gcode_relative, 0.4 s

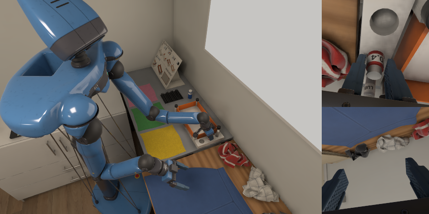R 485 -240 204, 82 0 -57, 0 100 0, 94. L 661 134 57, 31 14 -94, -41 91 0, 33. Base. Camera 434 -691 1133, -8 71 -70, 100 7 -4

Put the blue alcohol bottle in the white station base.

T2 G91 G1 X-3.7 Y13.7 Z53.6
